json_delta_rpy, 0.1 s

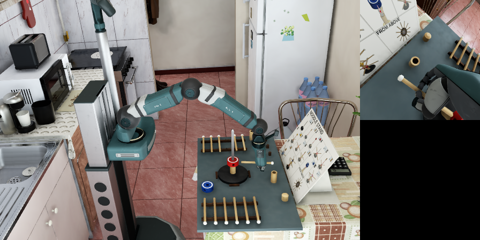R 684 11 79, -1 60 -80, 1 -80 -60, 0, tips 18 36 106, 19 54 108, 7 46 61. Base. Camera 531 -1474 1192, -13 86 -50, 99 11 -8

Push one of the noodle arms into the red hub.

{"arm": {"middle": {"middle_x": 1.0, "middle_y": 0.0, "middle_z": 0.2}}}
